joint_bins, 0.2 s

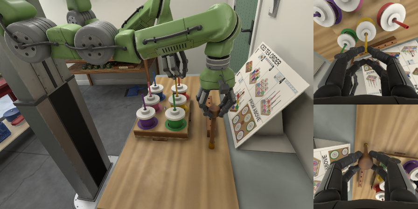R joints -7 25 45 28 138 121 -45, 629 -132 182, 1 0 -100, -99 -17 -1, 16, tips 19 -16 146, 18 15 147, -18 18 146, -18 -18 146. L joints -20 -16 65 71 51 -132 -49, 502 36 230, 22 -12 -97, 47 88 0, 3, tips 18 9 147, 18 -10 147, -18 -5 147, -18 8 147. Torso joints 816. Base. Camera 579 -597 524, -23 80 -55, 97 20 -12

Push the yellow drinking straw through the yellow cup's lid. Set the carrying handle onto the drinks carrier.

128 128 128 128 128 128 128 2 128 128 128 128 128 128 128 128 128 128 128 128 129 129 117 130 119 142 118 0 128 128 128 128 128 128 128 128 128 128 128 128 128 128 128 128
